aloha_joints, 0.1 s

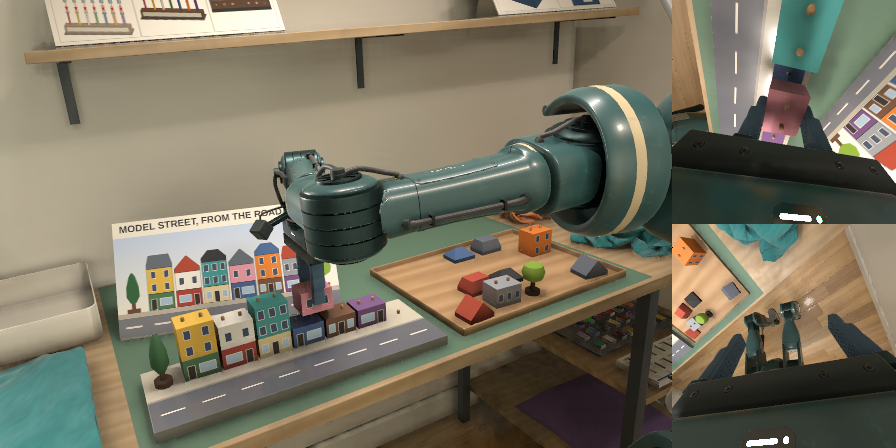R joints 137 66 -108 117 123 -98 60, 347 -262 1098, 1 12 -99, -12 -99 -12, 110. L joints 99 105 -102 105 87 -88 -73, 291 550 884, 0 1 -100, 96 27 0, 43. Torso joints 345. Base. Camera -556 619 1290, 94 -13 -32, -16 -98 -7
[1.721, 1.826, -1.775, 1.839, 1.512, -1.528, -1.282, 0.39, 2.392, 1.145, -1.882, 2.042, 2.140, -1.715, 1.039, 1.00, 0.345, 0.000, 0.000, 0.000]

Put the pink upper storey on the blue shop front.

[1.716, 1.833, -1.772, 1.814, 1.513, -1.525, -1.309, 0.30, 2.392, 1.145, -1.882, 2.043, 2.140, -1.716, 1.039, 1.00, 0.345, 0.000, 0.000, 0.000]
